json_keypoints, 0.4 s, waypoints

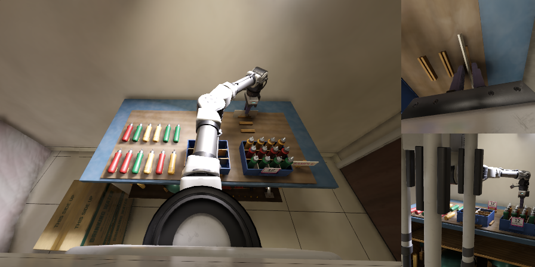R 874 -264 870, 1 0 -100, 100 -1 1, 18. Base. Camera 245 1 1451, 61 1 -79, 2 -100 0
{"arm": {"points": [872.3, -263.7, 990.1, 854.4, -264.1, 869.9, 892.6, -264.4, 870.3]}, "base": [0.0, 0.0, 0.000]}

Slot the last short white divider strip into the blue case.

{"arm": {"points": [872.2, -263.5, 981.0, 863.4, -264.0, 860.9, 883.4, -264.1, 861.1]}}
